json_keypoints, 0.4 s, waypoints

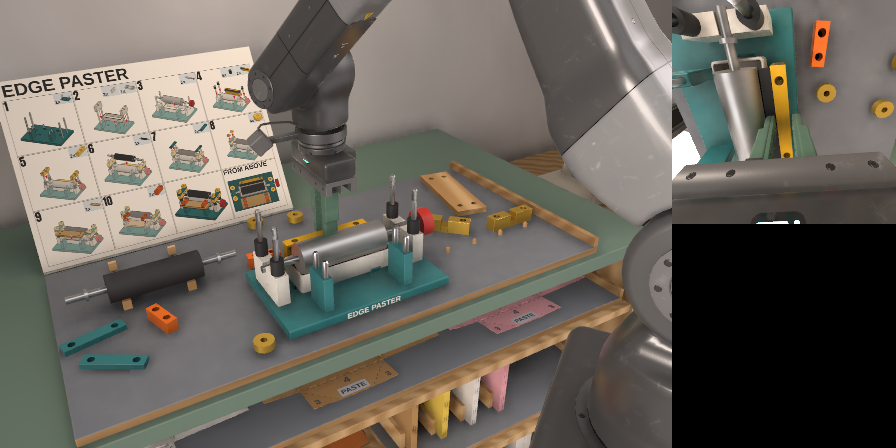R 524 -177 898, 0 0 -100, 84 -55 0, 19. Base. Camera 122 483 1319, 44 -76 -48, -87 -49 -4
{"arm": {"points": [524.3, -177.1, 1017.7, 508.1, -166.1, 897.7, 540.7, -187.5, 897.6]}, "base": [0.0, 0.0, 0.000]}

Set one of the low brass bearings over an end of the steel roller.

{"arm": {"points": [519.9, -184.5, 1056.6, 503.9, -172.8, 936.6, 535.7, -195.3, 936.5]}}
